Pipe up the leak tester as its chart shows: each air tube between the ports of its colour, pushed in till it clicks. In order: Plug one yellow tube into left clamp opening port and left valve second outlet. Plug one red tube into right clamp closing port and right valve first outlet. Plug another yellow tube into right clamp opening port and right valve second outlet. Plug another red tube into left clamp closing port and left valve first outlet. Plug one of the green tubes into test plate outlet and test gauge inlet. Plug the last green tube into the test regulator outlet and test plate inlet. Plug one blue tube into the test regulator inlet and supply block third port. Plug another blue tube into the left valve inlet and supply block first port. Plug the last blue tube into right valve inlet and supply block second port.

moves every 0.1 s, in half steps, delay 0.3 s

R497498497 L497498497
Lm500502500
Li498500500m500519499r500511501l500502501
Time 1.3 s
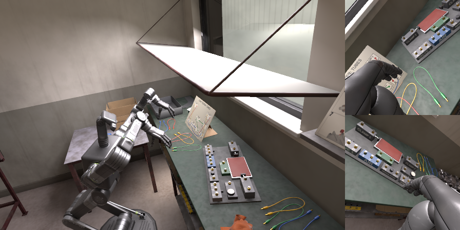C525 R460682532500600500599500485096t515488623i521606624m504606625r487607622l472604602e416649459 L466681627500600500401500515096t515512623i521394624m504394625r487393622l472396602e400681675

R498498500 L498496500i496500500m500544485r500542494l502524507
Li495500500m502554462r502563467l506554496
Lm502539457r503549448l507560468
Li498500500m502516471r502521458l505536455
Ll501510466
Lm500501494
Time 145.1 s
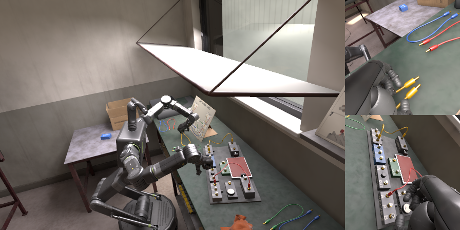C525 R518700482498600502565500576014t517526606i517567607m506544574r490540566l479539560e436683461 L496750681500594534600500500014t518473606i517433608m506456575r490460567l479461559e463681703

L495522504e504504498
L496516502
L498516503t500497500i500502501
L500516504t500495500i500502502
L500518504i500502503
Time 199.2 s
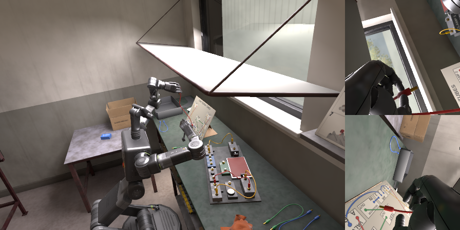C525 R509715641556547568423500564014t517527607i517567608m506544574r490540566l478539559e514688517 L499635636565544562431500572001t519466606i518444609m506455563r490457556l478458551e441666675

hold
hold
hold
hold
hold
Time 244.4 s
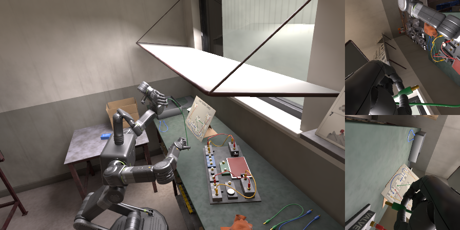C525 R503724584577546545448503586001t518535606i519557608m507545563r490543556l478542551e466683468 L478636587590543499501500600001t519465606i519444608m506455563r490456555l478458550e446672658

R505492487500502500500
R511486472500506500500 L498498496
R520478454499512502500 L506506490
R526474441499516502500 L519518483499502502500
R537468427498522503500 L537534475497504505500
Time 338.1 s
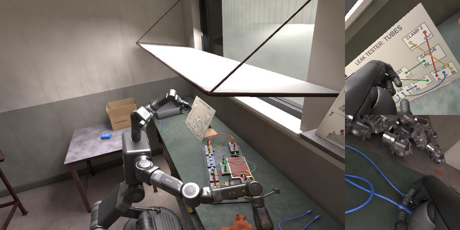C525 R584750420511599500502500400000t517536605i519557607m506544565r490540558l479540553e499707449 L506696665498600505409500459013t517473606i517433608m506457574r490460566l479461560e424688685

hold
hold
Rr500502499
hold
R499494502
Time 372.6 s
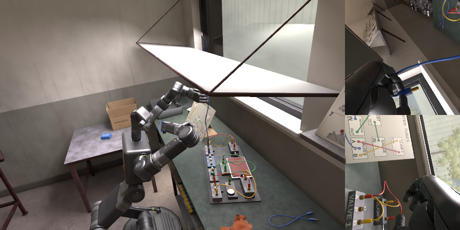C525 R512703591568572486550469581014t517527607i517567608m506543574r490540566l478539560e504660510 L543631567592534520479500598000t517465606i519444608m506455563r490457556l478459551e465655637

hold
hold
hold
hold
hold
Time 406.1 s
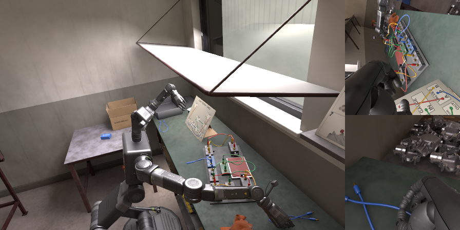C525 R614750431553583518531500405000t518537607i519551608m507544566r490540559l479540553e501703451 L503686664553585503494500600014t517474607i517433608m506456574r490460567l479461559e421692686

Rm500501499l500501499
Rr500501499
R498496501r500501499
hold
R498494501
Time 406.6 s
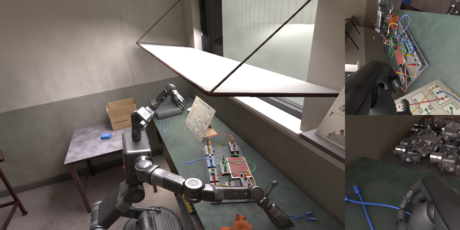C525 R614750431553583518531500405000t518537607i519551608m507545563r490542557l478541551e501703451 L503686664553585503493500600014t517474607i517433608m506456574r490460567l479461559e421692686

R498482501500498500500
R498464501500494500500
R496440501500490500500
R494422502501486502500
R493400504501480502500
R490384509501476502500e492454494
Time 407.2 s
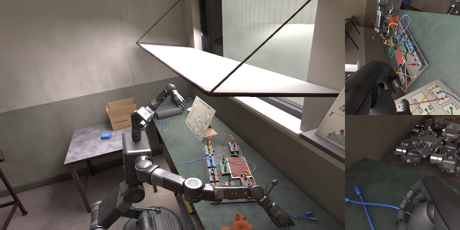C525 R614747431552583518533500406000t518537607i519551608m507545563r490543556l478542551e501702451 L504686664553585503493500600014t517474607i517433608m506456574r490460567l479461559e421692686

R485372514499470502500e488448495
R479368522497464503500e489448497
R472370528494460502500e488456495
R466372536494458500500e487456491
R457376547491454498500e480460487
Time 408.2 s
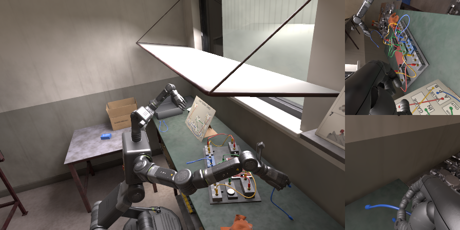C525 R602690445533587537580495441000t518537607i519551608m507545563r490543556l478542551e492680444 L503686664553585503493500600014t517474607i517433608m506456574r490460567l479461559e421692686

R423456583479444493500t503522485i505480483e473500476
R423466585477446492500t503522484i505479482
R423476585477448490500
R423484585477446490500
R423492585477446490500
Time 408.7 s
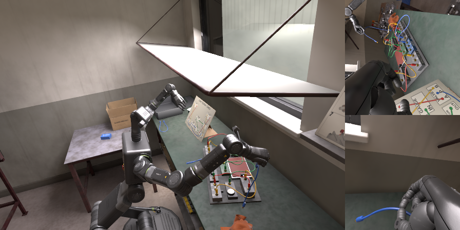C525 R584674464521592533597483485000t518538607i519551608m507545563r490543556l478542551e485679438 L503686664553585503493500600014t517474607i517433608m506456574r490460567l479461559e421692686

R425498582476448488500
R425500582475448486500
R425502582475450486500e492500494
R425504582475450484500
R425502582474450482500
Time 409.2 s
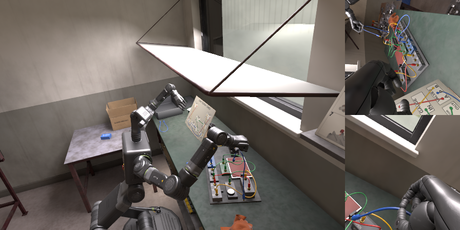C525 R565672485519596521591475533000t518538607i519551609m507545563r490543556l478542551e482681435 L503686664553585503494500600014t517474607i517433608m506456574r490460567l479461559e421692686

R425504582474450482500
R423502585474450480500
R422502585476452480500e506488509
R422502585475452478500t502520487i505481484e510482514 L497498497
R422502585475454478500t502522485i505479482e516478521 L498502486500504500500
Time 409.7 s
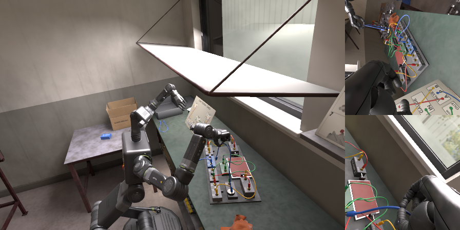C525 R547673505527596509564475573000t518538607i519551609m507545563r490543556l478542551e482680435 L503686664553585503494500600014t517474607i517433608m506456574r490460567l479461559e421692686

R423502589475454476500t502521486i505480483e522476527 L501510473501510498500
R431504591476454473500e526472534 L504520455503520497500
R440504591476454473500t501518488i504483486r500501499 L507526440503528495500
R443496594476456473500t501515491i503485489m500501499 L507528426504536493500
R438490602479460475500t500511494i502488492 L507532417504544491500
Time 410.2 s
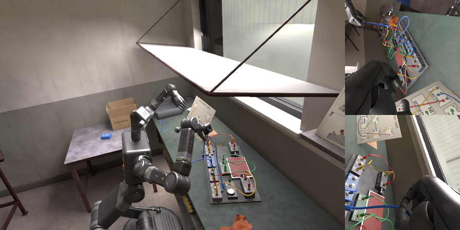C525 R529673526544590502525485596000t519538607i519551609m507545563r490543556l478542551e486675440 L504688660554584502498499600014t517474607i517433608m506456574r490460567l479461559e422693686

R429484606487474483500e529440577 L505530418501550489500
R420484604495488491500i502488491e519434580 L505528420497552490500
R422484594m500499501e511436578 L505526420495552489500
R427486584e506444577 L505526418492552488500
R442488568t500513492i502487490e501454566 L505528420488550487500
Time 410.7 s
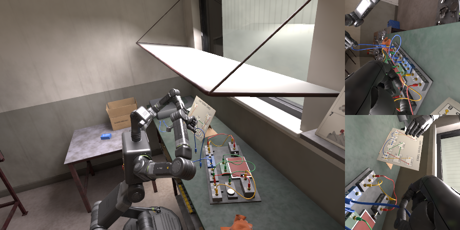C525 R514672551560580504493500600000t519537607i520551609m507546562r490543555l478542550e494662457 L506696642557581484532496595014t517474607i517433608m506456574r490460567l479461559e429697684

R453492554t500511493i502488491e499464558 L505530420484550486500
R464492537e496472540 L507534417481548484500
R475494523 L508538413477546485500
R486496510 L512540406475544484500
R494498502 L516538398471542483500
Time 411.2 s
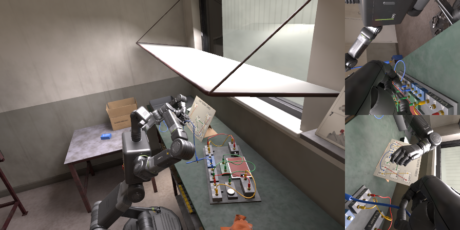C525 R499669570561579504493500600000t519537607i520551609m507545563r490543555l478542550e494651473 L507703621552571453569498572014t517474607i517433608m506456574r490460567l479461559e441704679

L523530403473532485500
L525520408478524489500
L523510423486514493500e547518458
L520504437e537504467
L517500454
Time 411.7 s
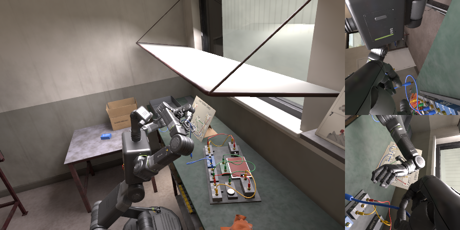C525 R497669572561579505493500600000t519537607i520551609m507545563r490543555l478542550e494650475 L511711596539551423589500545014t517474607i517433608m506456574r490460567l479461559e455717669

L512500468
L506498484
L500498494
hold
hold
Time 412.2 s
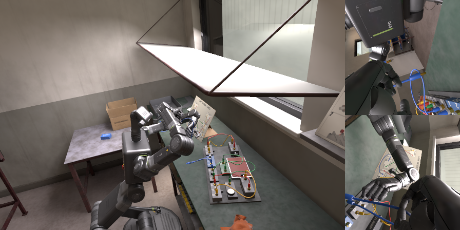C525 R497669572561579505493500600000t519537607i520551609m507545563r490543555l478542550e494650475 L516712584536547420591500541014t517474607i517433608m506456574r490460567l479461559e461717663

hold
hold
hold
hold
hold
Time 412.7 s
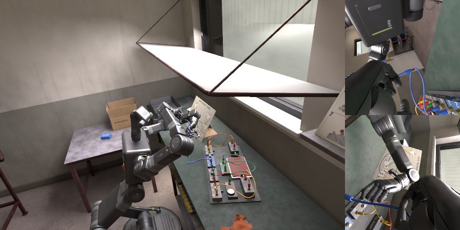C525 R497669572561579505493500600000t519537607i520551609m507545563r490543555l478542550e494650475 L516712583536547420591500541014t517474607i517433608m506456574r490460567l479461559e461717663

hold
hold
hold
hold
hold
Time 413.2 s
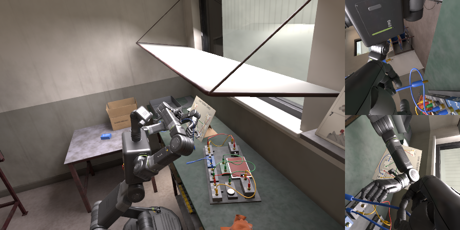C525 R497669572561579505493500600000t519537607i520551609m507545563r490543555l478542550e494650475 L516712583536547420591500541014t517474607i517433608m506456574r490460567l479461559e461717663

hold
hold
hold
hold
hold
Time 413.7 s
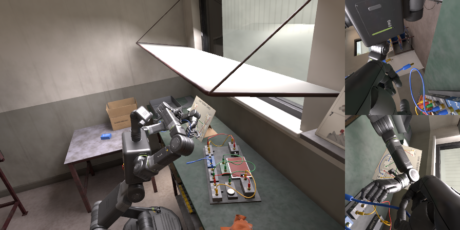C525 R497669572561579505493500600000t519537607i520551609m507545563r490543555l478542550e494650475 L516712583536547420591500541014t517474607i517433608m506456574r490460567l479461559e461717663

hold
hold
hold
hold
hold
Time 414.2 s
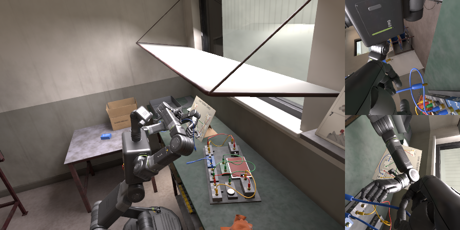C525 R497669572561579505493500600000t519537607i520551609m507545563r490543555l478542550e494650475 L516712583536547420591500541014t517474607i517433608m506456574r490460567l479461559e461717663

hold
hold
hold
hold
hold
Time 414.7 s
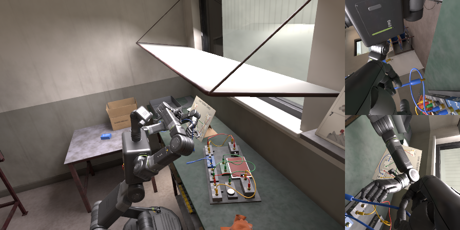C525 R497669572561579505493500600000t519537607i520551609m507545563r490543555l478542550e494650475 L516712583536547420591500541014t517474607i517433608m506456574r490460567l479461559e461717663

hold
hold
hold
hold
hold
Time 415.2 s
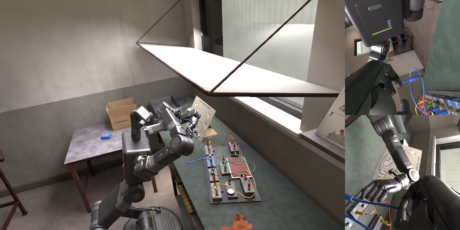C525 R497669572561579505493500600000t519537607i520551609m507545563r490543555l478542550e494650475 L516712583536547420591500541014t517474607i517433608m506456574r490460567l479461559e461717663

hold
hold
hold
hold
hold
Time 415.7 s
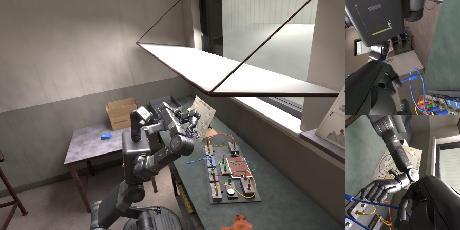C525 R497669572561579505493500600000t519537607i520551609m507545563r490543555l478542550e494650475 L516712583536547420591500541014t517474607i517433608m506456574r490460567l479461559e461717663

hold
hold
hold
hold
L487508489498500501500
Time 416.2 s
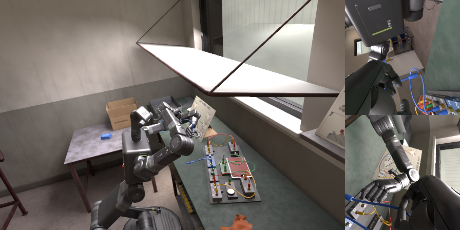C525 R497669572561579505493500600000t519537607i520551609m507545563r490543555l478542550e494650475 L516712583536547420591500541014t517474607i517433608m506456574r490460567l479461559e461717663

L475518478496500499500
L468528465494500500500
L466528459492500500500
L470530450490500501500e491532498
L478526448490500501500
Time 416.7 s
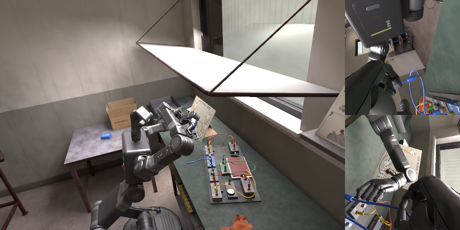C525 R497669572561579505493500600000t519537607i520551609m507545563r490543555l478542550e494650475 L512716580536545418591501541014t517474607i517433608m506456574r490460567l479461559e459721664

L488520447
L498510453
L502504460
L505500472t500497500i500503500
L505498482t501495500i501505500
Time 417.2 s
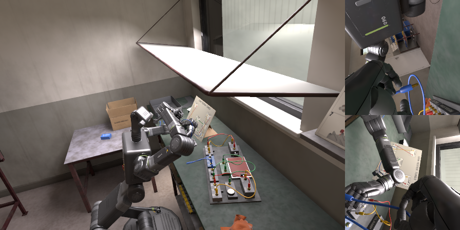C525 R497669572561579505493500600000t519537607i520551609m507545563r490543555l478542550e494650475 L508721568536540416591504541014t517474607i517433608m506456574r490460567l479461559e458727662

L504498491
L500498494i500505500
Lt500498500i500505500
L499498496i501505500
Lt500497500i501505500
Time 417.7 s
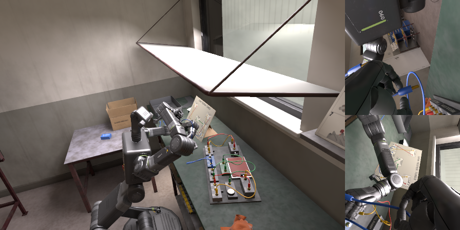C525 R497669572561579505493500600000t519537607i520551609m507545563r490543555l478542550e494650475 L509722563536540416591504541007t518469607i518437608m506456574r490460567l479461559e462728658

L499498496t500498500i500503500
Lt501493496i501507496m500500498r500500498l500500499
L499498498t502485491i503514490m500500497r500500497l501500497
L499498498t502480487i504519486m500500497r500500497
Li504518487m500500497r500500497l501499497
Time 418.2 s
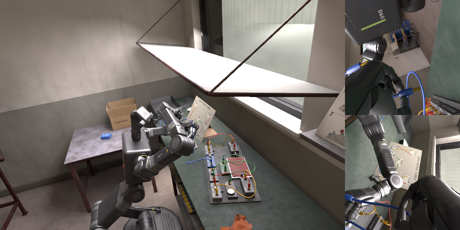C525 R497669572561579505493500600000t519537607i520551609m507545563r490543555l478542550e494650475 L510722562536540416591504541002t518467607i518443608m507456574r490460566l478461559e462728658

Lt502480488i504519488m500500497r500500497
Lm500500497r500500497l500500498
Lm500500497r500500497l500500498
hold
Li504520487m500500497r500499497l500499498
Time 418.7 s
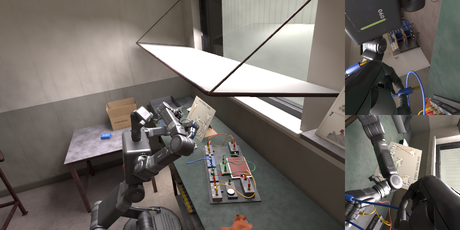C525 R497669572561579505493500600000t519537607i520551609m507545563r490543555l478542550e494650475 L510722562536540416591504541000t518465606i519444607m507456569r490460561l479460555e462728657

L497492505
L495480512m500500497r500499498l500499498
R503494505 L492462523e494478516
R514490515498500501500 L489446534e492470523
R527486524495498505500 L485430545499498498500t503480487m500499499r499499499l500499499e487462528
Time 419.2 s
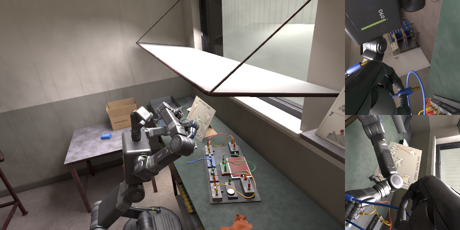C525 R497669572561579505493500600000t519537607i520551609m507545563r490543555l478542550e494650475 L510721563536540416591504541000t518465606i519444608m507456565r490459558l478459552e462728658

R540486524491496513500 L482414557502494499500e480456534
R549478522488492518500 L478402564504488499500e474446540
R553466519487490522500 L477394566506480498500r500499499e467440546
R551454519492488523500t501514492i503486490 L477390566505474497500e461438546
R546450519498488523500t501516491i503485488 L477388566503470495500e456438543
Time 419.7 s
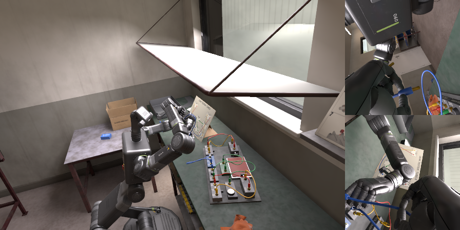C525 R505666577554584502490505599000t519537607i520551609m507545563r490543555l478542550e497650481 L506703575540541418589503545000t518465606i519444608m507455563r490458556l478458551e458717666

R539460523503488520500t501518489i504483486 L476386564500468494500e452440538
R533482530507488517500t502520487i505481484 L476388564498468492500e451444534
R519502532505490511500t502522485i505480482 L478392566495468491500e455450527
R507516525504494507500t502522484i505479481 L479394568494470491500e453458525
R498514515505496503500 L479396570491472490500e458460520
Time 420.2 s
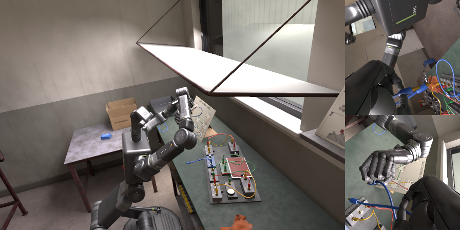C525 R515657583537593505478503598000t519538607i519551609m507545563r490543555l478542550e500652493 L502675593561540432575498566000t518465606i519444608m507455563r490457556l478458550e447702676

Rt501519488i504482485m500500499 L478396570489476491500e461466517
Rt501514491i503486489m500501498l500501499 L479400568489480491500e473466509
Rt500511494i502488492m500501499 L484404556492486492500e484464502
L488414540494490493500
Rm500500501l500500501 L492426525
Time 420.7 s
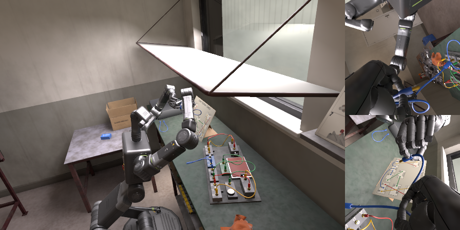C525 R516660587534594509475500597000t519538607i519551609m507545562r490543555l478542550e502655495 L497650611578531445558499581000t518465606i519444608m507455563r490457556l478458550e437692681

Rt500509494i502491492m500499502r500500501 L495442512
Rt499501498i500502496m499499505r500497503l501497503 L497454505
Rt498490500i498515499m499497508r500496506l502496505 L498470499
Rt498488500i498518500m500499510r500498507l501498508
R498496499t499487501i498516501
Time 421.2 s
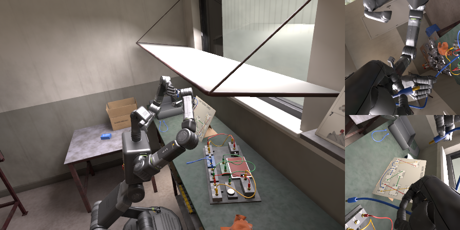C525 R516660587534594509475500597000t519538606i519552608m507545564r490542556l478542551e502655495 L496633618581527448554500584000t518465606i519444608m507455563r490457556l478458550e439683678

R499494498i499507500m500501504r500499503
R499494496t500497500r500500502 L499498498
Rr500500502
R500496492
R503498489r500500501
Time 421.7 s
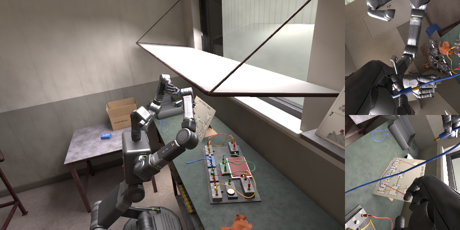C525 R516660588534594509475500597019t517523607i517571608m506544574r490540564l479539559e502655495 L496631618581527448554500584000t518465606i519444608m507455563r490457556l478458550e439682678

R510498477
R519494462
R520500451
R512520451
R488548472e509524458
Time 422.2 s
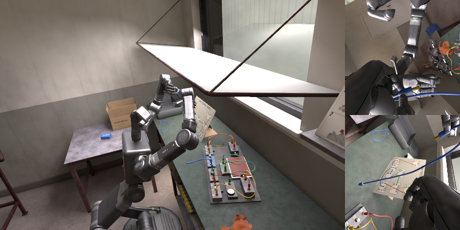C525 R518659584534594509475500597019t517523606i517571608m506544574r490540566l479540559e502655493 L496631618581527448554500584000t518465606i519444608m507455563r490457556l478458550e439682678

R460572507e510522477
R437582527498496501500e511524489
R427584520498488501500e514530490 Lt503480488i504520486
R434570501499474498500e514534482
R447556487501458496500
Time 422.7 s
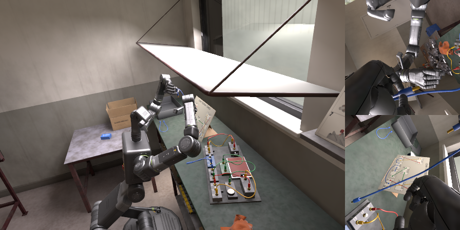C525 R514672580534594509474500597019t517523606i517571608m506544574r490540566l479540559e505661485 L496631618581527448554500584000t518465606i519444608m507455563r490457556l478458550e439682678

R455546485505448495500
R459544486509446494500
R460546488514448490500
R458548489522452488500
R458556489528462482500e507570457
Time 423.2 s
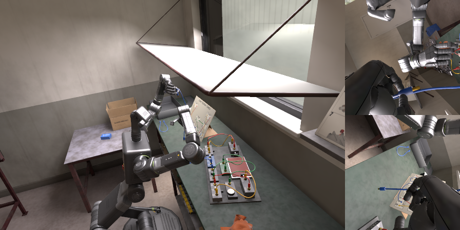C525 R500687580533592522443500582019t517523606i517571608m506544574r490540566l479540559e509672481 L496631618581527448554500584000t518465606i519444608m507455563r490457556l478458550e439682678

R459562493533478477500e498560447
R462560498534492472500t500501500i500499500
R472552505532504473500t500506499i501494498m500500499r500501499
R485540512526510474500t500502500i500498500m500499500r500500501
R496532518522514475500t500504499i500496499r499500500
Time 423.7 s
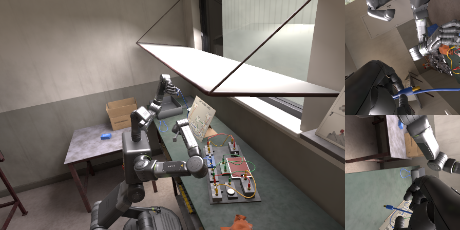C525 R491699580537579549423496564019t517523606i517571608m506544574r490540566l479540559e510685473 L496631618581527448554500584000t518465606i519444608m507455563r490457556l478458550e439682678

R506522521519514478500t501511496i502490496m500500497r500500498l500500498
R510514522516512481500t500499500i500499500m500501500r500501500l500499500
R513508519512510484500t500497502i499503502r500500501
R515504517510510485500m500500502
R514502515509508487500t500498501
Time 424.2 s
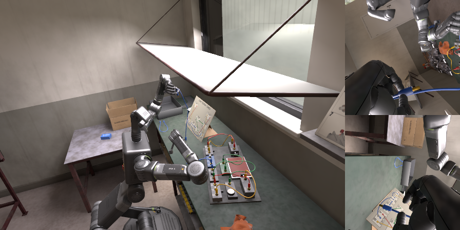C525 R491708585558557559429499571005t517533604i518562605m506543572r490540564l479539558e510692470 L496631618581527448554500584000t518465606i519444608m507455563r490457556l478458550e439682678

R511500511506506492500
R506500507503504495500
hold
R499498498
hold
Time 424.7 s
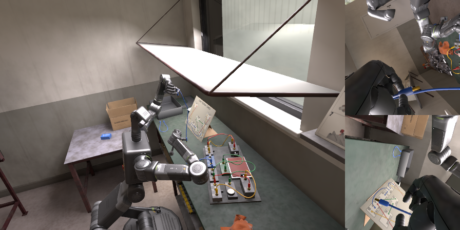C525 R495708589566548558434500575013t517527606i517567608m506544574r490540566l478539559e512696474 L496631618581527448554500584000t518465606i519444608m507455563r490457556l478458550e439682678

hold
hold
hold
R499498496 L499498496
R499500496 L498498494
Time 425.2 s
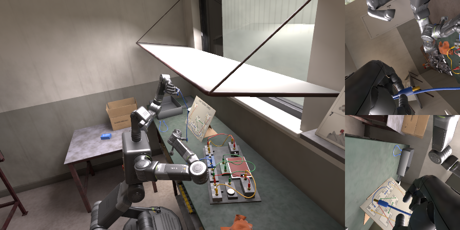C525 R495708589566547558434500575013t517527606i517567608m506544574r490540566l478539559e512696474 L496631618581527448554500584000t518465606i519444608m507455563r490457556l478458550e439682678

R499500496
hold
hold
hold
hold
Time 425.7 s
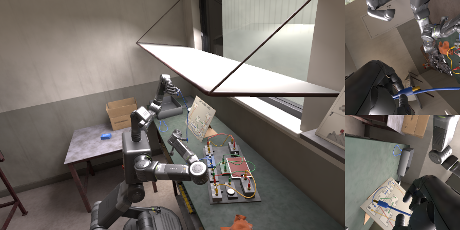C525 R495709589566547558434500575013t517527606i517567608m506544574r490540566l478539559e512696474 L496631618581527448554500584000t518465606i519444608m507455563r490457556l478458550e440682678

hold
hold
hold
hold
hold
